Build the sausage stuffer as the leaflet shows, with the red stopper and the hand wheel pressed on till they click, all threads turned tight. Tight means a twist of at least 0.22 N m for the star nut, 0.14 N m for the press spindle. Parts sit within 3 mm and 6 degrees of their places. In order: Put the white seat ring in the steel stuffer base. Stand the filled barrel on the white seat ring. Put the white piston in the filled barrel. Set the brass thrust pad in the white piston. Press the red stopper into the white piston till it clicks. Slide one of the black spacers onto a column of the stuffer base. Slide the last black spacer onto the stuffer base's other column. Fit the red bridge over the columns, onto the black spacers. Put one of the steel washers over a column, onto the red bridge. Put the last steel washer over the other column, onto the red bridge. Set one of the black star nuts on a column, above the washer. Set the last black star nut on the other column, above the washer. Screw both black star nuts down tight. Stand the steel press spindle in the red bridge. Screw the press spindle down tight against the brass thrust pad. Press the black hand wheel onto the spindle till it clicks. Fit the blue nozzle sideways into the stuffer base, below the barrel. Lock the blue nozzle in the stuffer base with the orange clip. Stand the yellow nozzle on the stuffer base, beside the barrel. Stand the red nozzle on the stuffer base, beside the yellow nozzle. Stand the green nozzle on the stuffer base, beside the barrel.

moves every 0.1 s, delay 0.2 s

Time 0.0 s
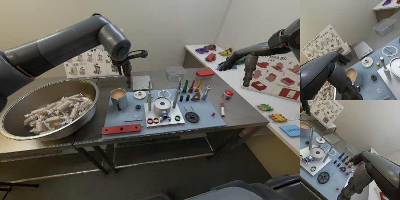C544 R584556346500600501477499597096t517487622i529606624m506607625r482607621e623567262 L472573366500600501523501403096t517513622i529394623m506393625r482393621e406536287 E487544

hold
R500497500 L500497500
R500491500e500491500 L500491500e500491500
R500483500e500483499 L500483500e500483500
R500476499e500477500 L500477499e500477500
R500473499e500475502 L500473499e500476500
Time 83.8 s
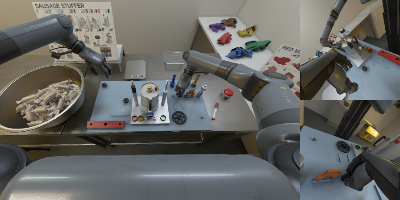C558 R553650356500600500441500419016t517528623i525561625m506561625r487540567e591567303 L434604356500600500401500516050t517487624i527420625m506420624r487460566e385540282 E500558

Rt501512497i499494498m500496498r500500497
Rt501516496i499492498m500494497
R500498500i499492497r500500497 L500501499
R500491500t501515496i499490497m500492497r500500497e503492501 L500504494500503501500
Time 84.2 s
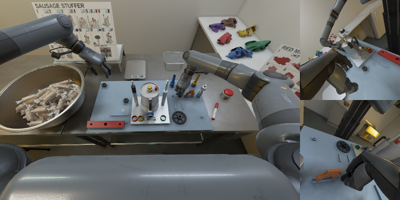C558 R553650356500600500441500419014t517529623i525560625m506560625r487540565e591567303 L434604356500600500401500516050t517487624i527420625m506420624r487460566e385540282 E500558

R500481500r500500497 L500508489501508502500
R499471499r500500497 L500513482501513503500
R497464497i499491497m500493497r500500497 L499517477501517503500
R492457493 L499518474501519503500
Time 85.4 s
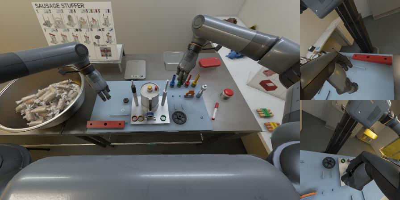C558 R544603350500600501441501419013t517529623i525559625m506559625r487542557e602544298 L433623331491599510431486571050t517487624i527420625m506420624r487460566e381542276 E500558

R470461483e495482503 L499520473503519502500
R463474478 L500519474503518502500
R461486477 L500519474503518502500
R469498481 L500520475503519501500
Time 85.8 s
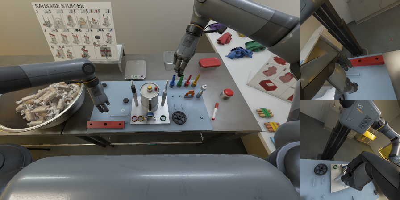C558 R535586345500600500441500419013t517529623i525559625m506559625r487542557e601539299 L433631322491598517451481585050t517487624i527420625m506420624r487460566e380543274 E500558

R479504486 L500521474503519501500
R490505493 L500520475504518501500
R497502498 L500519477504517501500
L500516483503514500500
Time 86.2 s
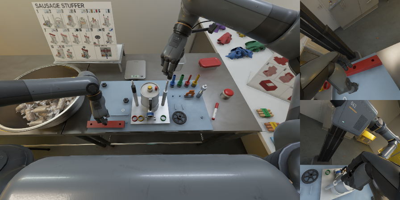C558 R521584337500600500441500419013t517529623i525559625m506559625r487542557e598538301 L434641310494597524480475595050t517487624i527420625m506420624r487460566e378546270 E500558

L500512489502510500500
L500507494501506500500
hold
Rt503516496r500501499
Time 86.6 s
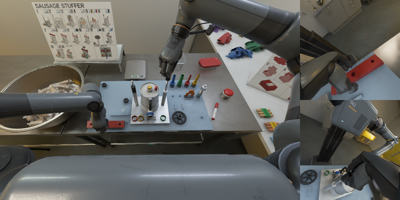C558 R521584337499600500441500419013t517529623i525559625m506559625r487542557e598538301 L434647304499596529499471596050t517487624i527420625m506420624r487460566e378548269 E500558

hold
hold
R500501500
R500503500
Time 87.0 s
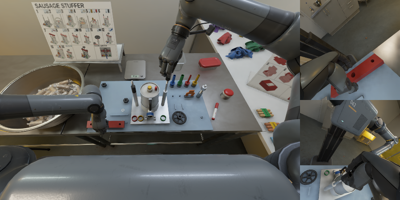C558 R521584337499600500441500419013t517529624i525559625m506559625r486543556e598538301 L434647303499596529500471596050t517487624i527420625m506420624r487460566e377548269 E500558

R500505500501500500500
R500505500
R501504500
R501504499
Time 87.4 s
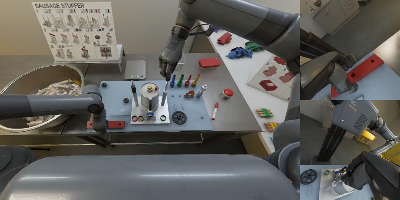C558 R521585337499600501441500419013t517529624i525559625m506559625r486543556e599539301 L434647303499596529499471596050t517487624i527420625m506420624r487460566e378548269 E500558

R500504499
R500504500
R500504500
R500505500
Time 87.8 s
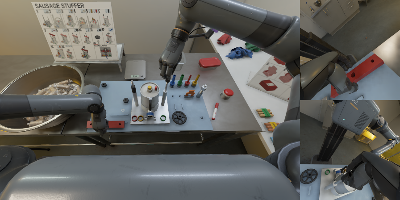C558 R521587337499600501441501419013t517529624i525559625m506559625r486543556e599540301 L434647303499596529499471596050t517487624i527420625m506420624r487460566e378548269 E500558

hold
R500502500
hold
hold
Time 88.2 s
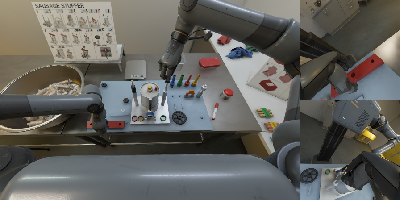C558 R521589337499600501441500419013t518529624i525559625m506559625r486543556e599540301 L434647303499596529499471596050t517487624i527420625m506420624r487460566e378548269 E500558

hold
R500507500
R500515500e500503500
R500521499e499506502
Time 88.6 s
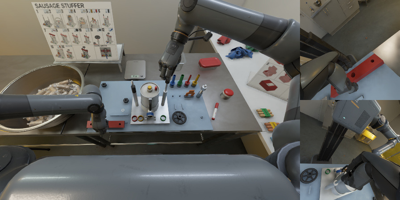C558 R521590337499600501441501419013t518529624i525559625m506559625r486543556e599541301 L434647303499596529499471596050t517487624i527420625m506420624r487460566e378548269 E500558

R500524500e499508502
R500526500
R500526499t501512497i500494498m500495498
R500521499t500504499i500498499m500498499
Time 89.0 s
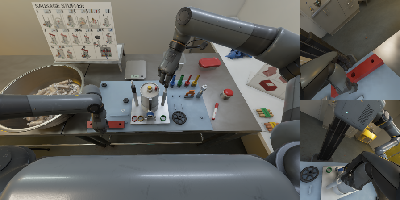C558 R521600337500600501441500419013t518529624i525559625m506559625r486543556e599544301 L434647303499596529499471596050t517487624i527420625m506420624r487460566e378548269 E500558

R500516500t500499500i500501500m500501500
R500509500t500499500i500501500m500501500
Rt500498500i500502500m500502500
Rt500498500i500502500m500502500
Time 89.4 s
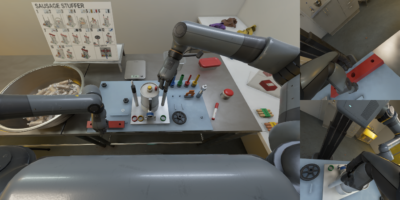C558 R521607337499600501441500419016t517528624i525561625m506560625r486543556e598548301 L434647303499596529499471596050t517487624i527420625m506420624r487460566e378548269 E500558

Rt500495500i501507500m500508500r500499502
Rt500494500i501509500m500509500r500499505
Rt500497500r500499505
Ri500503500r500499505
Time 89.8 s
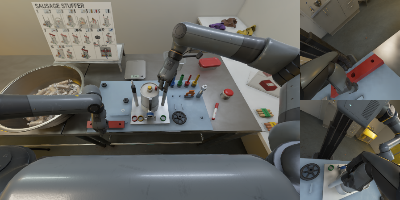C558 R521607337499600501441501419028t517523624i525568625m506567625r487542558e598548301 L434647303499596529499471596050t517487624i527420625m506420624r487460566e378548269 E500558

Rr500499505 L500502500
Rr500499504 L499508500
R500499500r500499503 L499514500t500495500i500504500m500504500
L500516500500500499500t500494500i500505500m500505500
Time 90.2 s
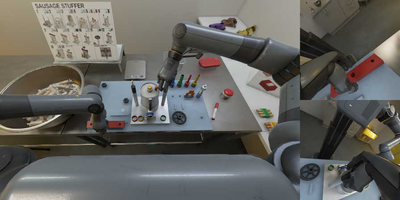C558 R521607337499600501441501419031t517522624i526571625m506571625r487541565e598548301 L433649304499596529499471596050t517487624i527420625m506420624r487460566e378549269 E500558

R500497500 L500513500i500505500
R500490500r500500501 L500507500t500496500i500505500m500499500
R500482500 Lt500496500i500505500m500498500
R500476499 Lt500496500i500501500
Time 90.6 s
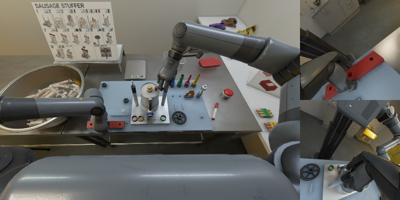C558 R521606337499600501441500419031t517522624i526571625m506571625r487540566e599547301 L433654303500596529499471596040t517481624i526425625m506424624r487460566e378552270 E500558

R500474499e500486500 Lt500499500i500502500m500501500
R500478500 Lt502482496i499510498m500509498r500500499e501496503
R500483501 Lt503467489i499518495m500517495r500500497
Lt505459483i498523493m500519493
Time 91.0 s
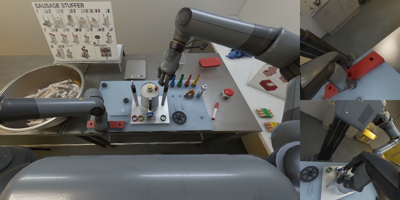C558 R521595337499600501441501419031t517522624i526571625m506571625r487540567e599541301 L433653304500596529499471596037t517478624i526426625m506425624r487460566e378551271 E500558

R501498500 Lt505461484r500500497
Lt506460483i498525493m500520494r500500497
Lr500500497
Ri500501500 Lr500500497
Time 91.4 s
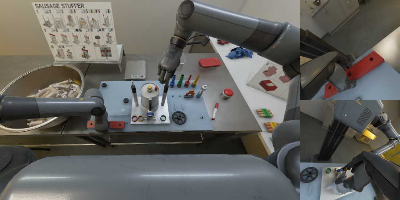C558 R521593337499600501441501419031t517522624i526571625m506571625r487540567e599541301 L433654304500596529499471596034t516476623i526427625m506426624r487460562e379551271 E500558

Rt500495501i501507501m500495497
Rt500483502i502519502m500482484 Lm500520493r500499497
Rt500472500i503528500m500474464
Rt500471497i503526497m500482462
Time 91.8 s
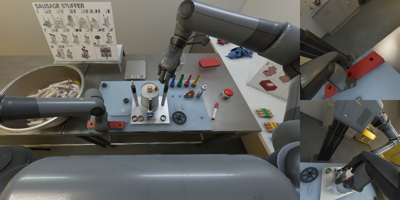C558 R521593337499600501441501419038t517516625i526579627m506563619r487540567e599541301 L433654304500596529499471596034t516476623i526427625m506426624r487459559e379551271 E500558

Rm500493470 Lr500499499
hold
Rm500499493
hold
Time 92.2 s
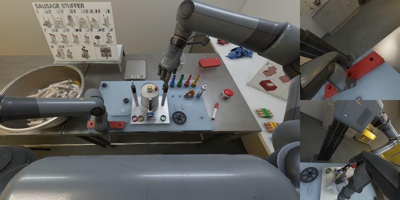C558 R521593337499600501441501419068t517489622i529602625m506545578r487540567e599541301 L433654304500596529499471596034t516476623i526427625m506426624r487458557e379551271 E500558

R502499501500501500500t500503501i500498500 L500497501
R510497505500504500500t500508501i499492500 L502489503499500500500
R520494511500509500500t500511501i499490500 L506478506
R532492518500514500500t500511501i499492499 L514468513498500500500
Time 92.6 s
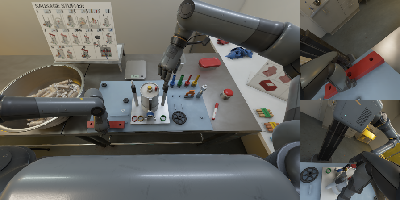C558 R522593337500600501439501421063t517491623i528598626m506544575r487540567e600541300 L434652304500596528499472596034t516476623i526427625m506426624r487458557e379551271 E500558

R540492523500517500500t500510497i500492493 L521460517497500500500
R542496526500519500500t500512490i499489487 L525457520496500500500
R541502527500519500500t500513484i499489485 L526457518495500500500
R540508528500519500500t500510487i499490490 L526455516496499500500
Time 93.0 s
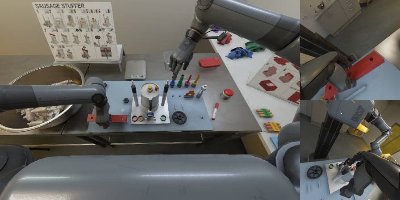C558 R537590347500600501422500438040t517507621i527583619m506544575r487540567e606539294 L441637310500597525499475597034t516476623i526427625m506426624r487458557e381547276 E500558

R537514528500519500500t500510493i499490496e506502494 L526455512496499500500
R535520528500520500500t500507499i500497500e504504496 L526455509496500500500
R533523529500520499500t500509498i499493497m500500498r500500498e501508499 L527455509496500500500
R532524530500519499500t500501500i500497500m500500499r500499500e498510502 L528455509496500500500
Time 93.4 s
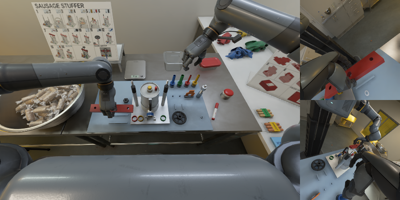C558 R554596359500600500407500463021t517520608i526571609m506544575r487540567e609541291 L452618315500598518498482598034t516476623i526427625m506426624r487458557e386543284 E500558

R530522533501519500500t500501500r500500501e495508505 L530457510496500500500
R530518535501519500500t500501500m500500501r500500501 L531459511496500500500
R530517535501519500500t501507498i500492497m500500499r500501499 L533462512496500500500e527489525
R529519534500519500500t500499500i500501500m500500499r500500499 L537465514496500500500e531490526
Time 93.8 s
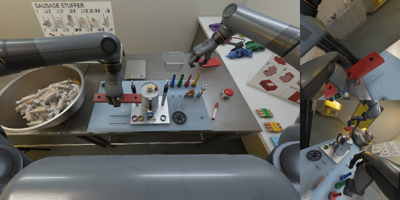C558 R567605373500600500400500491016t517523608i526569609m506544574r487540567e607544293 L465599319500599513498487599034t516476623i526427625m506426624r487458557e394539293 E500558

R526525531500520499500t499499500i500502500m500500501 L540471517496499500500e538494528
R521535526501520499500t499498501r500500501 L542479521496499500500e542498527
R516542520501519500500m500500501 L543485524496500500500e546498525
R511545514501519500500 L543493525497500500500
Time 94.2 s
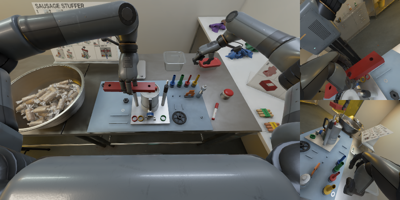C558 R579616386500600500402500520015t517524607i526568609m506544575r487540566e601550299 L482587327500600506498494600034t516476623i526427625m506426624r487458557e410536305 E500558

R507548510501519499500 L538500522497500499500
R504549507501519499500 L527506516498500499500
R502548504501519500500 L515508510
R500547502501519500500 L505506504500500500500
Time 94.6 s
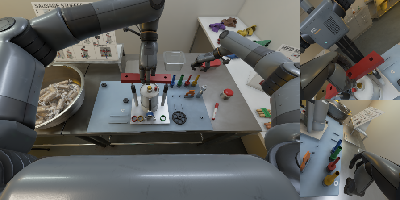C558 R582637391501600500411501546015t517524608i526569609m506544575r487541567e597560300 L497587336500600500498500600034t516476623i526427625m506426624r487458557e428538312 E500558

R499543501501517500500e495517498 Lt507459482r500499499
R498535500500514500500
R499523500500510500500
R498512499
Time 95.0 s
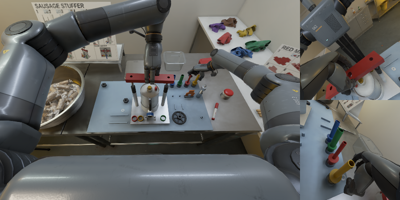C558 R583655392500600500426501567015t517524608i526569609m506544575r487541567e596568299 L499589337500600500498500600034t516476623i526427625m506426624r486457556e431539313 E500558

R500503500 L500498500
hold
hold
hold
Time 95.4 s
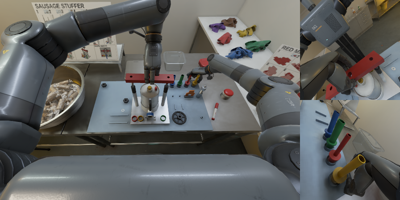C558 R583658392500600500428500570015t517524608i526569609m506544575r487541567e595569299 L499589337500600500498500600034t516476623i526427625m506426624r486457556e430539313 E500558

hold
L500500500500499499500
L499501500500498497500
L498502500499499497500
L498503499
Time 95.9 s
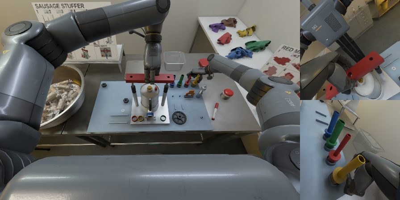C558 R583658392500600500428500570015t517524608i526569609m506544575r487541567e595569299 L499590337502600500496500600034t516476623i526427625m506426624r486457556e429540313 E500558

L500504499
L501503499
L501503500
L500504500
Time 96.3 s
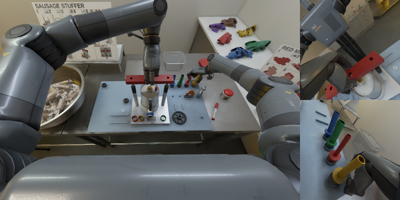C558 R583658392500600500428500570015t517524608i526569609m506544575r487541567e595569299 L499591337503600499496501600034t516476623i526427625m506426624r486457556e429541313 E500558

L499504499
L499504499
L500504500
L500504500
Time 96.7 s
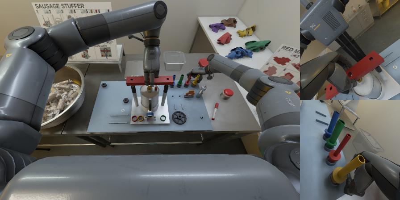C558 R583658392500600500428500570015t517524608i526569609m506544575r487541567e595569299 L499594337503600499496501600034t516476623i526427625m506426624r486457556e429542313 E500558

L500504499
L500504499e500500500
L500504500e501499501
L500504500
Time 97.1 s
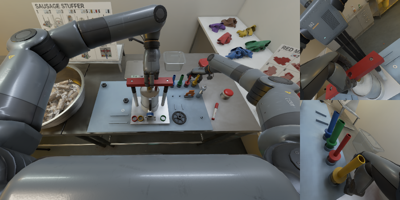C558 R583658392500600500428500570015t517524608i526569609m506544575r487541567e595569299 L499596337503600499497501600034t517476623i526427625m506426624r486457556e429543313 E500558

L500505499
L500505499
L500504500
L500505500t506463486i498522494m500518494
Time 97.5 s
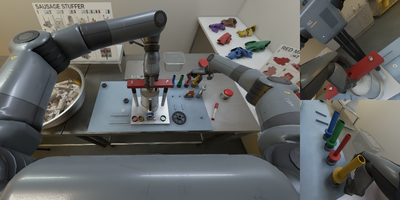C558 R583658392500600500428500570015t517524608i526569609m506544575r487541567e594569299 L499599337503600499496501600034t517476623i526427625m506426624r486457556e429545313 E500558

L500504500t503482496i499510498m500508498
L500502500t500501500i500499500m500500501
Lm500499500
L499500500t500501500i500498500m500498500
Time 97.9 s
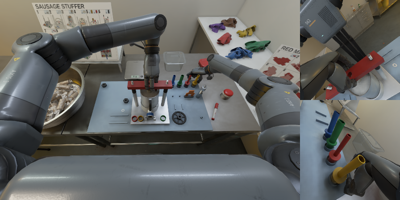C558 R583658392500600500428500570015t517524608i526569609m506544575r487541567e594569299 L499601337503600499497501600036t517478624i526426625m506426625r486457556e429546313 E500558

Lt500501500i500498500
Lt500503500i500497500m500497500
Lt500510500i501493500m500492500r500502504
L500500499t500508500i500495500r500503506
Lt500504500i500499500m500497500r500502507
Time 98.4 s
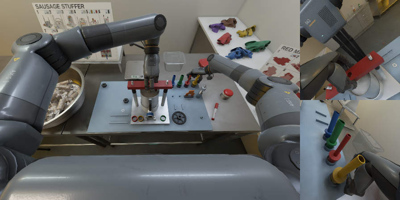C558 R583658392500600500428500570015t517524608i526569609m506544575r487541567e594569299 L499601337503600499496501600042t516481624i526423625m506422625r486457556e429546313 E500558

Lm500502500r500501506
R499504500 Lm500503500r500500504
R499508499501501499500 Lr500500503
R499509499
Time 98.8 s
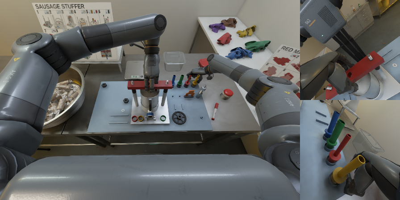C558 R583658392500600500428500570015t517524608i526569609m506544575r487541567e594570299 L499601337503600499496501600052t516487624i527420625m506418625r487460564e429546313 E500558

R501507499
R500505500
Rt500502500i500498500 L500500500
Rt500505500i499495500
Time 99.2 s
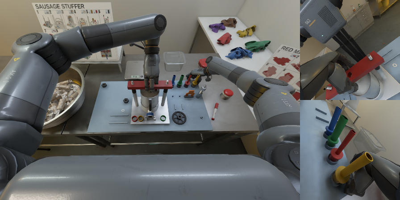C558 R583662392501600501429500570015t517524608i526569609m506544575r487541567e593571299 L499601337503600499496501600051t516487624i527420625m506419625r487460566e429546313 E500558

hold
Ri499495500
Ri499495500
hold
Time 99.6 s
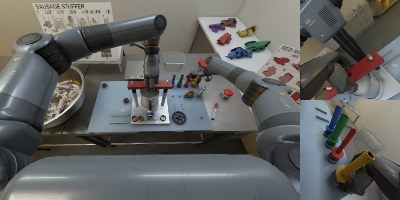C558 R583662392501600501429500570009t517528608i526564609m506544575r487541567e593572300 L499601337503600499496501600051t516487624i527420625m506419625r487460567e429546313 E500558

Rt500502500i499495500
R500502500t500503500i499495500
Rt500503500
R500501500t500500499i500499499
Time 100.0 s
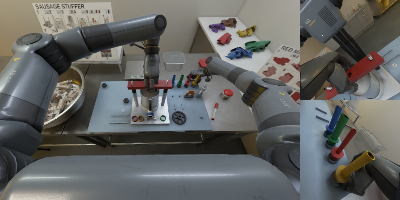C558 R583662392501600501429500570005t517530607i525559609m506544575r487541567e592572300 L499601337503600499496501600051t516487624i527420625m506419625r487460567e429546313 E500558

Rt501502499i500497498m500500498r500500498
Rt501503499m500500497r500500497
Rt501504499i500496499m500500497
Rm500500497r500500497
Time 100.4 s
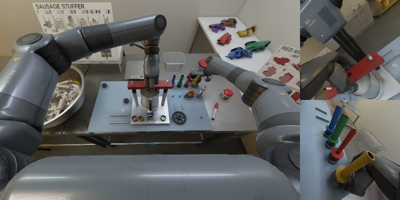C558 R583662392501600501429500570005t517529607i525558609m506544574r487541566e593572300 L499601337503600499496501600051t516487624i527420625m506419625r487460567e429546313 E500558

Ri500496498m500500497r500500497
hold
Rm500500497r500500497
hold
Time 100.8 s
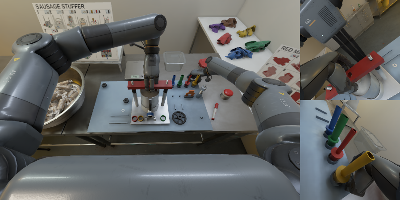C558 R583662392501600501429500570005t517529608i525558609m506544570r487541562e593572300 L499601337503600499496501600051t516487624i527420625m506419625r487460567e429546313 E500558

R500496500m500500497r500501497
R500491500 L500498500
R500486500500499500500 L499490500500499500500
R500484499500498500500 L497481499501498500500
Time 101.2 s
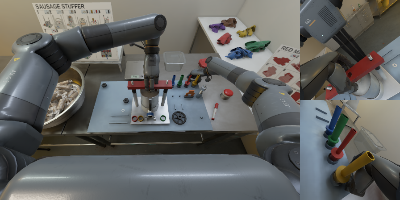C558 R583662392501600500429500570005t517529608i525558609m506544567r487541559e593571299 L499601337503600499496501600051t516487624i527420625m506419625r487460567e429546313 E500558

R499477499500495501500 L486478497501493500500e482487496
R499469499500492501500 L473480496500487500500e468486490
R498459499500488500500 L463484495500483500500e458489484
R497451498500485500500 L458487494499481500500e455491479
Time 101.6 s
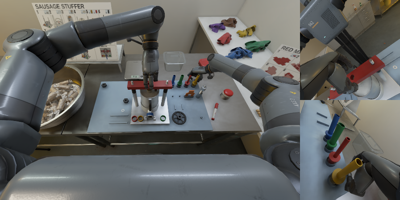C558 R582653392500600501425500566005t517529608i525558609m506544566r487542558e598566298 L495594337503600501489500599051t516487624i527420625m506419625r487460567e421541311 E500558

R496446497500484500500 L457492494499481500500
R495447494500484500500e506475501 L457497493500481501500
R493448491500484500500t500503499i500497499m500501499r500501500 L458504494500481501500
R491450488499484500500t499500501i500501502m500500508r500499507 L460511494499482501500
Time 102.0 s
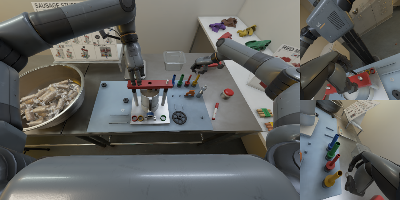C558 R582631391501600501413500549001t518532607i525555607m506544566r487542558e603555297 L478588334503600501462500593051t516487624i527420625m506419625r487460567e402536300 E500558

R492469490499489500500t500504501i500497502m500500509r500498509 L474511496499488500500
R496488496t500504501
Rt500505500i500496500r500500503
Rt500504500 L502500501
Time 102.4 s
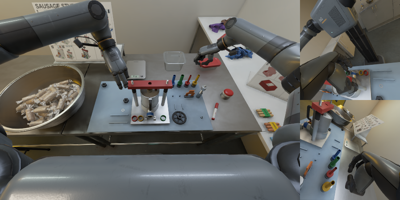C558 R579615387501600501405501532000t518535607i524553609m506544573r487540565e605550296 L464592333502600501443500582051t516487624i527420625m506419625r487460567e393537292 E500558

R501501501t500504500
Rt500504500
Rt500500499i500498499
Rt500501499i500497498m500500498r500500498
